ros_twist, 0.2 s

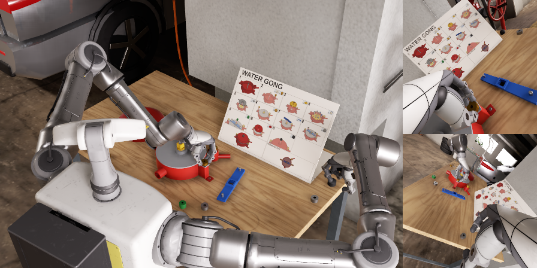R 614 -400 174, 0 1 -100, 39 92 1, 24, tips 15 23 122, 17 78 124, 7 47 80, -11 44 72. L 604 76 79, 0 1 -100, -94 35 0, 17, tips 16 -33 134, 25 -67 135, 8 -66 136, -11 -45 61. Base. Camera -535 -661 1273, 66 43 -62, 52 -85 -3

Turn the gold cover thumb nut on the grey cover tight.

right_twist: {linear: {x: 0.000, y: 0.000, z: 0.000}, angular: {x: 0.00, y: 0.00, z: 0.00}}
right_gripper: {position: 0.024}
right_thumb: {thumb_x: 0.000, thumb_y: 0.000, thumb_z: 0.000}
right_index: {index_x: 0.000, index_y: 0.000, index_z: 0.000}
right_middle: {middle_x: 0.000, middle_y: 0.000, middle_z: 0.000}
right_ring: {ring_x: 0.000, ring_y: 0.000, ring_z: 0.000}
left_twist: {linear: {x: 0.001, y: 0.001, z: -0.003}, angular: {x: 0.00, y: -0.01, z: -1.96}}
left_gripper: {position: 0.002}
left_thumb: {thumb_x: 0.000, thumb_y: 0.000, thumb_z: 0.000}
left_index: {index_x: 0.000, index_y: 0.000, index_z: 0.000}
left_middle: {middle_x: 0.000, middle_y: 0.000, middle_z: 0.000}
left_ring: {ring_x: 0.000, ring_y: -0.006, ring_z: -0.003}
cmd_vel: {linear: {x: 0.001, y: 0.000}, angular: {z: 0.00}}
